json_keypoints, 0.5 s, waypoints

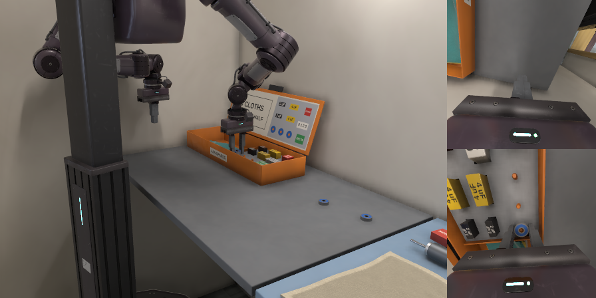R 404 -65 858, 1 0 -100, -96 27 -1, 29. L 254 222 952, 0 0 -100, -100 9 0, 0. Base. Camera -625 -993 1278, 69 67 -29, 70 -72 1
{"right": {"points": [402.3, -65.1, 978.0, 427.1, -71.2, 858.3, 380.2, -58.2, 857.8]}, "left": {"points": [254.2, 221.6, 1072.1, 244.4, 222.5, 952.1, 264.4, 220.7, 952.1]}, "base": [0.0, 0.0, 0.000]}

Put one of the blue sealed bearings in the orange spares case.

{"right": {"points": [400.6, -64.8, 975.8, 431.5, -72.6, 855.8, 370.0, -56.2, 855.8]}, "left": {"points": [255.0, 221.5, 1071.9, 243.6, 222.7, 951.9, 266.8, 220.7, 951.9]}, "base": [0.1, 0.2, 0.000]}
